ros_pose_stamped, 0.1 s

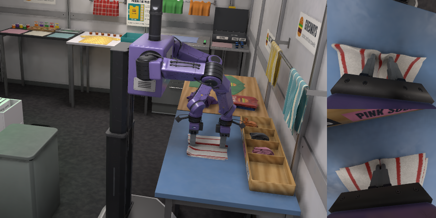R 452 -37 817, 0 0 -100, 8 -100 0, 3. L 294 -49 819, 1 0 -100, -7 100 0, 36. Base. Camera 391 -1830 1709, -14 92 -37, 98 17 6
right_pose: {position: {x: 0.4520, y: -0.0374, z: 0.8170}, orientation: {x: 0.999, y: 0.040, z: 0.001, w: 0.001}}
right_gripper: {position: 0.0025}
left_pose: {position: {x: 0.2944, y: -0.0493, z: 0.8194}, orientation: {x: -0.035, y: 0.999, z: 0.000, w: 0.003}}
left_gripper: {position: 0.0355}
base: {forward: 0.0000, left: 0.0000, turn_left: 0.000}

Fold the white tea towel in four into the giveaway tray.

right_pose: {position: {x: 0.4522, y: -0.0375, z: 0.8170}, orientation: {x: 0.999, y: 0.040, z: 0.001, w: 0.001}}
right_gripper: {position: 0.0034}
left_pose: {position: {x: 0.2905, y: -0.0494, z: 0.8243}, orientation: {x: -0.035, y: 0.999, z: 0.000, w: 0.003}}
left_gripper: {position: 0.0422}
